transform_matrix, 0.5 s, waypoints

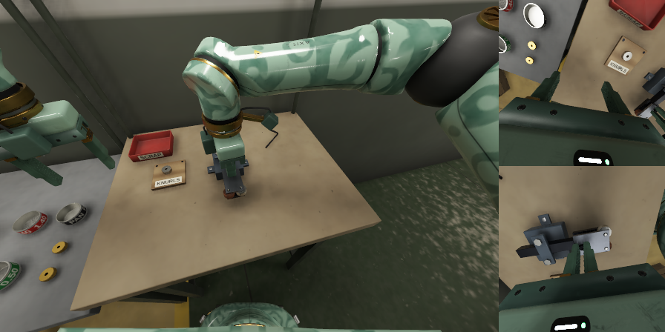R 436 46 82, 0 -1 -100, -95 -30 0, 9. L 387 324 139, 0 0 -100, 46 -89 0, 79. Base. Camera 186 0 390, 65 0 -76, 0 -100 0
right matrix: 0.297 -0.955 0.001 0.436 -0.955 -0.297 -0.007 0.046 0.007 0.001 -1.000 0.082; gripper: 0.009
left matrix: 0.888 0.459 0.000 0.387 0.459 -0.888 -0.003 0.324 -0.002 0.003 -1.000 0.139; gripper: 0.079
base: 0.000 0.000 0.000

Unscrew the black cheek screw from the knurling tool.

right matrix: 0.996 -0.088 0.006 0.436 -0.088 -0.996 -0.002 0.047 0.006 0.001 -1.000 0.083; gripper: 0.000
